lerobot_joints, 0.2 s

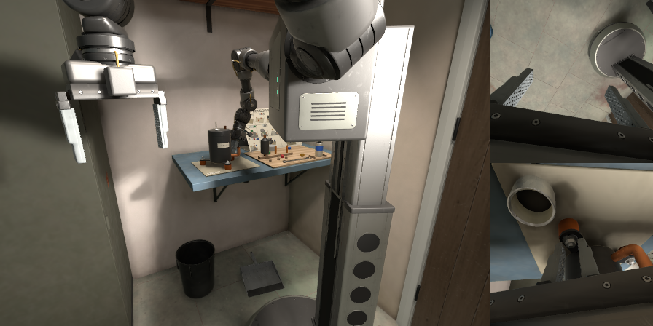R joints 127 58 134 101 39 16 74, 304 -599 57, 32 31 -89, -70 72 0, 21. L joints 135 44 -126 133 -67 22 -53, 401 299 283, 0 0 -100, -73 -69 0, 110. Torso joints 796. Base. Camera 206 650 356, 2 -96 -28, -100 -1 -3
{"right_j1.pos": 127.3, "right_j2.pos": 58.4, "right_j3.pos": 133.7, "right_j4.pos": 101.4, "right_j5.pos": 38.7, "right_j6.pos": 15.8, "right_j7.pos": 74.4, "right_grip.pos": 19, "left_j1.pos": 135.3, "left_j2.pos": 43.8, "left_j3.pos": -125.6, "left_j4.pos": 133.2, "left_j5.pos": -67.1, "left_j6.pos": 21.5, "left_j7.pos": -53.0, "left_grip.pos": 100, "t1.pos": 796.1, "forward.pos": 0.0, "left.pos": 0.0, "turn_left.pos": 0.0}

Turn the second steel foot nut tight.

{"right_j1.pos": 118.7, "right_j2.pos": 54.5, "right_j3.pos": 137.9, "right_j4.pos": 92.2, "right_j5.pos": 41.1, "right_j6.pos": 30.2, "right_j7.pos": 58.5, "right_grip.pos": 19, "left_j1.pos": 135.3, "left_j2.pos": 43.8, "left_j3.pos": -125.6, "left_j4.pos": 133.1, "left_j5.pos": -67.1, "left_j6.pos": 21.5, "left_j7.pos": -53.1, "left_grip.pos": 100, "t1.pos": 796.1, "forward.pos": -0.1, "left.pos": 0.0, "turn_left.pos": 0.0}
